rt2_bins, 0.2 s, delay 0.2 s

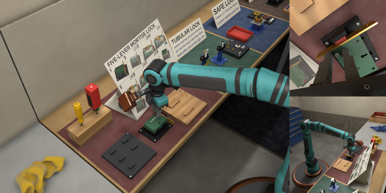R 651 86 66, 0 0 -100, -92 39 0, 20. Base. Camera 143 779 1014, 45 -55 -70, -79 -62 -3

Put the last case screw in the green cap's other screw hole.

0 129 114 135 126 127 132 210 128 128 128
